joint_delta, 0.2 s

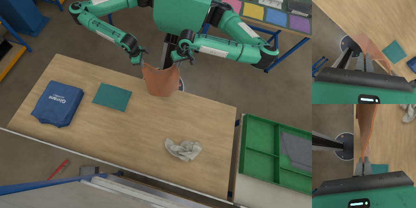R joints 81 53 -83 127 96 -74 -27, 435 -131 1239, -8 37 -93, 98 18 -1, 3. L joints 106 34 -92 123 105 -89 124, 435 87 1334, 1 0 -100, 58 -81 0, 3. Torso joints 890. Base. Camera 1034 64 2123, -38 -4 -93, -28 96 8

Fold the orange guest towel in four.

R530497497513495454551497 L505497485502501516586502 B500500500
